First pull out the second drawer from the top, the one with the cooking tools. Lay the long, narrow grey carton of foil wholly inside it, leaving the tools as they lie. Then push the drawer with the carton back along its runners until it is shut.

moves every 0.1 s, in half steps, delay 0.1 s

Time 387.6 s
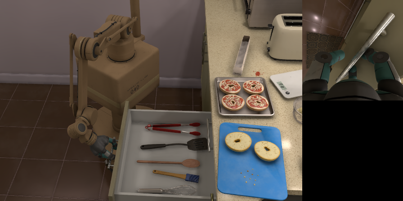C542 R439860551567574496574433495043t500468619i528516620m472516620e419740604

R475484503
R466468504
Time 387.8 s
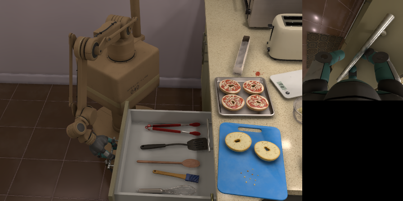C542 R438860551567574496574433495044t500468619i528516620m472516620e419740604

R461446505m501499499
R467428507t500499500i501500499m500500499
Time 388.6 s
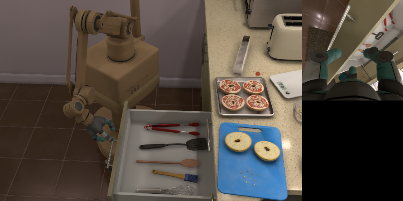C542 R440826555561579496579439503065t500456620i537521620m463521620e427706620

R565408518494490508500t500488500i511507500m489507500
R568410521494490508500t500488500i511506500m489506500
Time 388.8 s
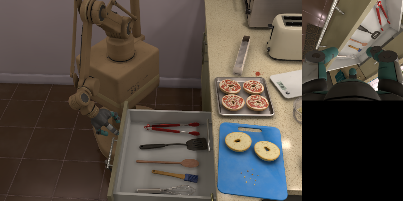C542 R447816557559581496581442507078t500450620i543525620m457525620e433697627

R569412522492492507500
R573416524492492507500
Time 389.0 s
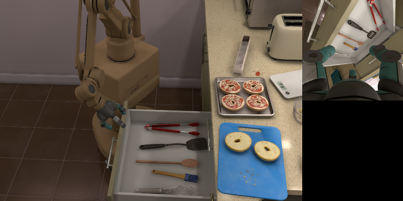C542 R455806559556583496582445512092t500443620i549528620m451528620e439690635

R577420528494492508500
R579424532494492508500
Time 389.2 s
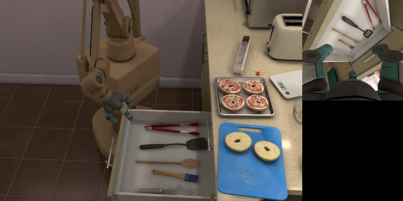C542 R462797562554584496584448516098t500440620i551530620m449530620e443684643

R581428536494492508500
R584434539494492508500
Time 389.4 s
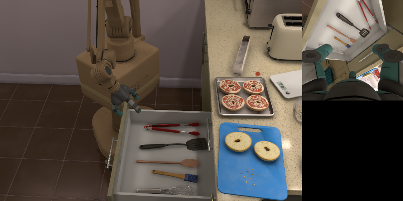C542 R471789566551586496585451519099t500440620i552530620m448530620e447679653

R587440541492490507500
R589446545492490507500
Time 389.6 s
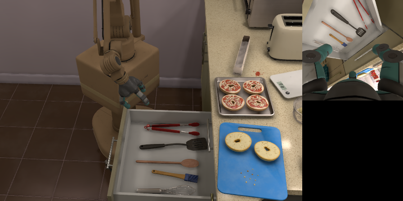C542 R480782570548588495586454523099t500440620i552530620m448530620e450676661

R590452551494492508500
R591458552495492506500
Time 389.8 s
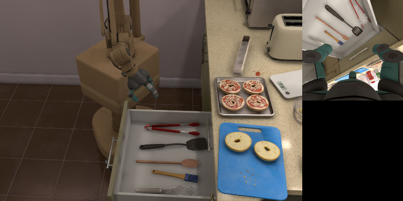C542 R490776576545589494586458528099t500440620i552530620m448530620e451674669

R593466553495490506500
R593472556494490508500
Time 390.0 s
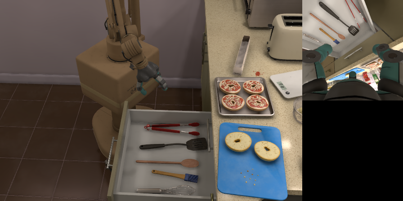C542 R500772581543590494587461531099t500440620i552530620m448530620e451673675

R594478559492492507500
R594482562492492507500
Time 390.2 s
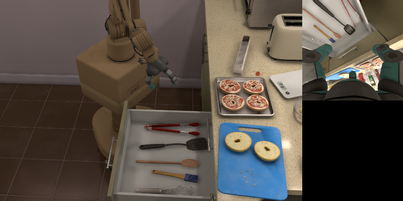C542 R510769588540592493587465535099t500439620i552530620m448530620e451673680

R593488563494490508500
R593494563495490506500
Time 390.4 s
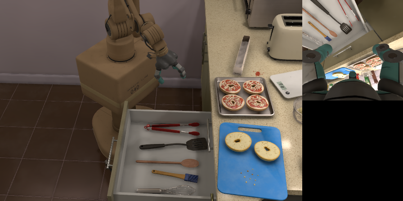C542 R520768595537593492587469539099t500439620i552530620m448530620e451673682

R594500565495492506500
R593502566494492508500
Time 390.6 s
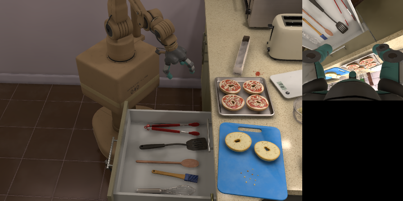C542 R530767602535593491586472542099t500439620i552530620m448530620e452673682

R591504565494490508500
R591504565494490508500
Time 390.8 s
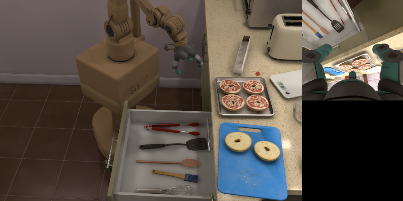C542 R540768609531594489586477546099t500439620i552530620m448530620e454673681

R593504566494492508500
R593504566495492506500
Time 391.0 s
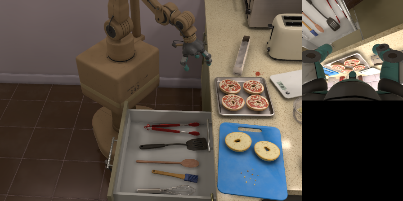C542 R550768616529595488585481549099t500439620i552530620m448530620e458673680

R590504566497490508500
R590504566495490509500
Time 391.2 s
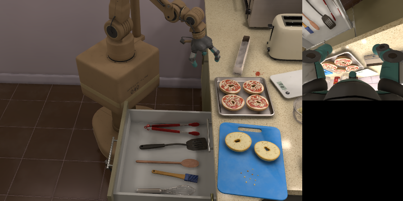C542 R558769622527595487584483551099t500439620i552530620m448530620e460674680

R593504566494490508500
R593504566494490508500
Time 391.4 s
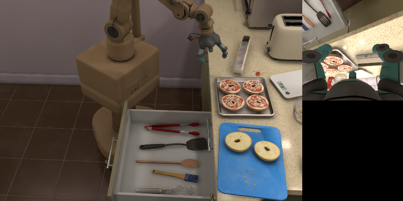C542 R570769631523596485582489555099t500439620i552530620m448530620e470676678

R591504565494492508500
R591504565494492508500
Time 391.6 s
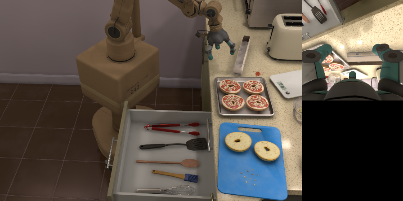C542 R580770638521596484581493559099t500439620i552530620m448530620e477678678

R587504564495492506500
R581504559497492508500
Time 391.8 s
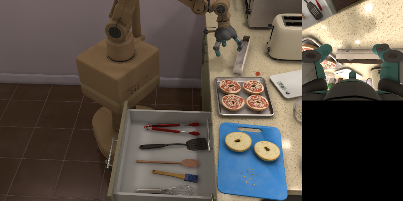C542 R588770643519597482580496560099t500439620i552530620m448530620e481679678

R565502547496492505500
R548502536498494503500
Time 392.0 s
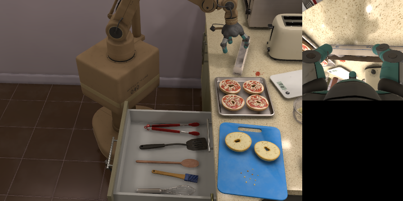C542 R598771651516597481578500563099t500439620i552530620m448530620e491684680

R524500519
R508500506
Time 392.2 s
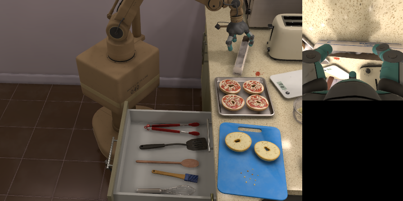C542 R602771654515597480576501564099t500439620i552530620m448530620e493685680

R500498500500500500500
hold
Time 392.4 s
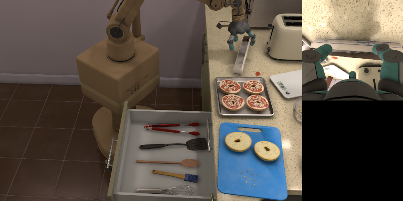C542 R603771655515597480576501565099t500439620i552530620m448530620e494686680

R498502499t500501500i499500500m501499500
R501514496t500505500i496498500m504498500
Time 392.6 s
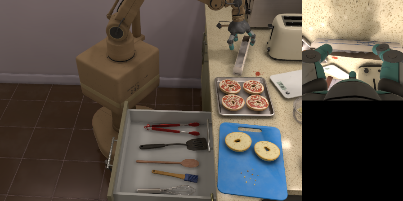C542 R603771655515597480576502565099t500439620i552530620m448530620e494686680

R505530491t500503500
R506538489t500501500i499500500m501500500
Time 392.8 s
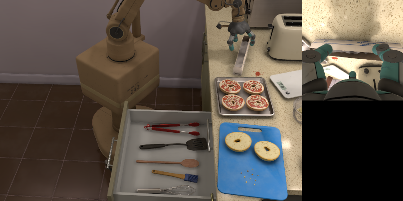C542 R603773654515597480576502565096t500442620i550529620m450529620e495686680

R505538494502502501500t500502500i498499500m502499500
R502536497t500506500i496498500m505497500
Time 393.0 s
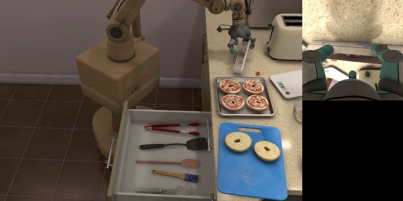C542 R604776653515597480576502565093t500443620i549528620m451528620e496687680

R504534498t500509500i493496500m508495500
R501532498t500508500i493496500m507496500
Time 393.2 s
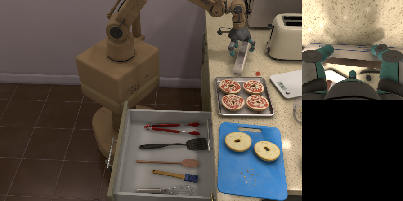C542 R605782653514597480577502564089t500445620i548528620m453527620e499689679

R500530500t500505499i493496499m507496499
R500518500t500501500i499500500m501500500
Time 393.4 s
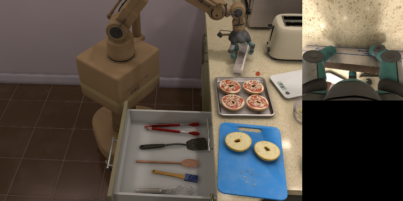C542 R605785653514597480577502564079t500450620i544525620m457525620e501690679

R500506500t500503500i498499500m502499500
Rt500506500i496498500m504498500
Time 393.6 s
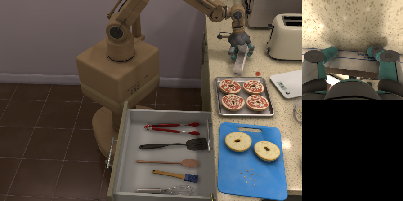C542 R605786653514597481577501564075t500451619i542524619m459524619e501691679

Rt500509500i493496500m507496500
Rt500511500i490494500m510494500
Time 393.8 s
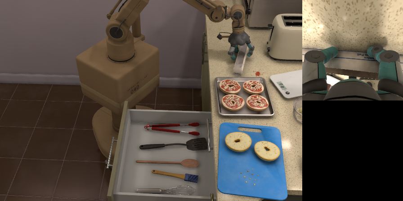C542 R605786653514597481577501564072t500454619i541523619m460523619e501691679

Rt500510500i490494500m509495500
Rt500501499i497498499m503498499
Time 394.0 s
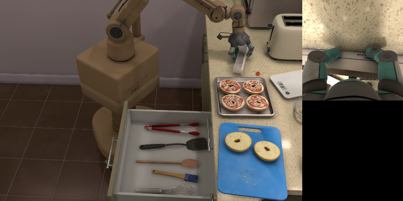C542 R605786653514597481577501564063t500460620i537522620m463521620e501691679

Rt500503498i492495497m510494496
Rt500507496i487493494m516491492
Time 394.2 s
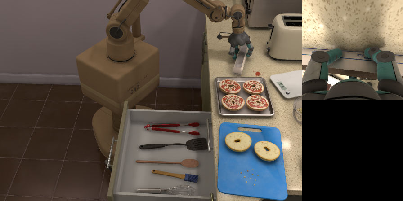C542 R605786653514597481577501564061t500462620i536521620m463522621e501691679

Rm517490492
Rt500510497i484491494m519489492
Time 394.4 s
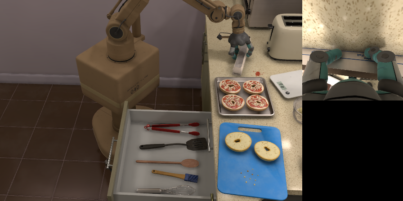C542 R605787653514597481577501564059t500463618i535520619m463521620e501691679

Rt500509497i486492494m518490493
Rt500509497
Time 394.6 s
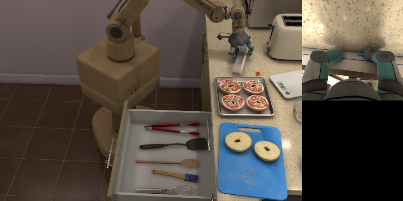C542 R605787653514597481577501564057t500464618i533519619m463521620e501691679

Rm519489492
hold
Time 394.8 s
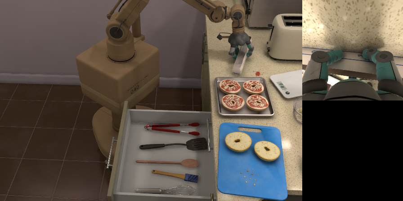C542 R605787653514597481577501564056t500465618i532518618m462522620e501691679

R500490500
R499474502
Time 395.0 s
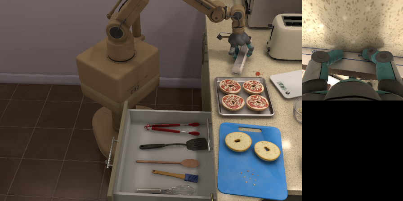C542 R605786653514597481577501564056t500465618i532518618m462522620e501690679

R496458502
R493446502
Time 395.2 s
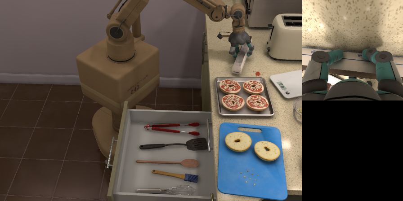C542 R605783653514597481577502564055t500465618i531518618m462522620e499689679

R492444501
R490448503
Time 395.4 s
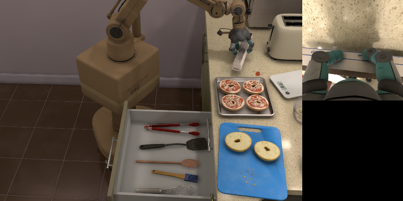C542 R604777653514597481577502564055t500465618i530518618m462522620e496687679

R493462502
R496480502
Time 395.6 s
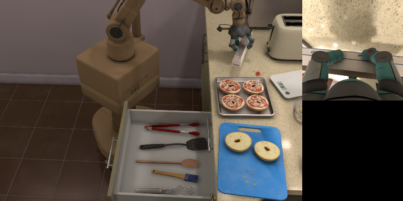C542 R603772653514597481577502564055t500465618i530518618m462522620e494686680

hold
hold
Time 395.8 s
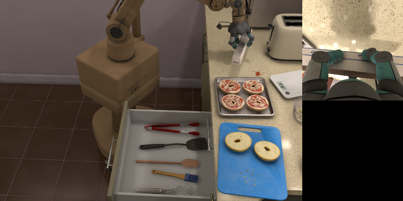C542 R603771653514597481577502564055t500465618i530518618m462522620e494686680

R483498486498498499500
R465496470
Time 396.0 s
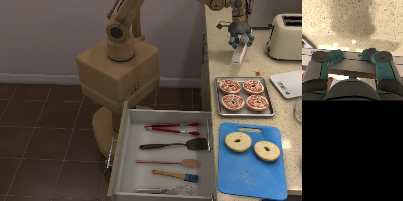C542 R603771653514597481577502564055t500465618i530518618m462522620e494686680

R446492452500498497500
R432494441500498497500
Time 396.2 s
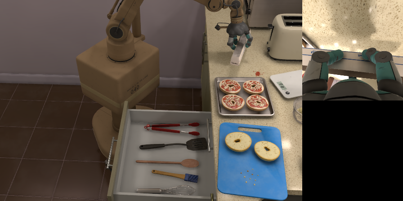C542 R598771649515597480576502565055t500465618i530518618m462522620e489683679

R423494433
R418492430500496497500
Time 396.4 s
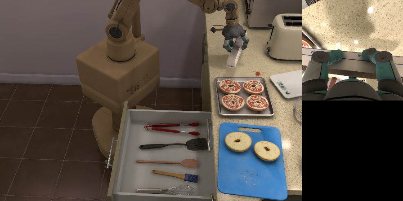C542 R590770642516597480576501565055t500465618i530518618m462522620e483680678

R419492428
R416492428498496499500
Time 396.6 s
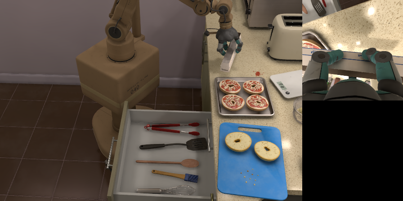C542 R582770634518597481574500567055t500465618i530518618m462522620e476678677

R418494430
R419494428500498497500
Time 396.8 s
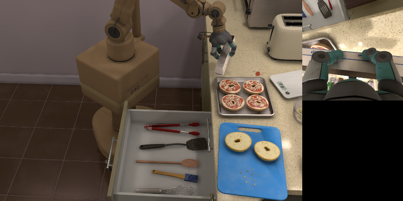C542 R573769627518596481573500568055t500465618i530517618m462522620e471676676

R420498427500498497500
R422500425498496499500
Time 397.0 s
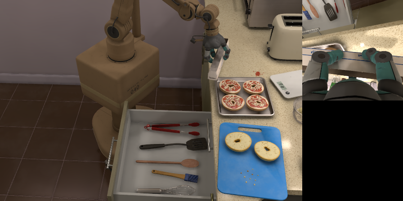C542 R566769621519596481573499568055t500465618i530517618m462522620e469676676

R426506423498496499500
R428510420500498497500
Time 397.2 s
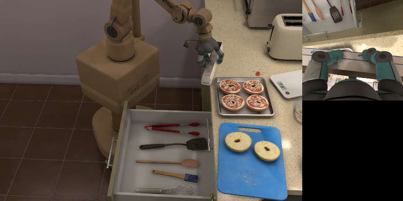C542 R556769610521596481572498570055t500465618i530517618m462522620e464675675

R432516418500498497500
R436524416498498499500
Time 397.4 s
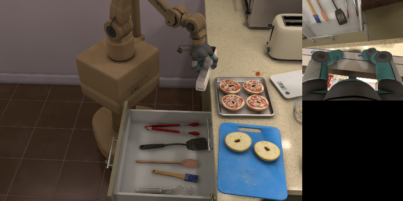C542 R548771602522596482571497570055t500465618i530517618m462522620e463675673

R442530416498496499500
R447536415
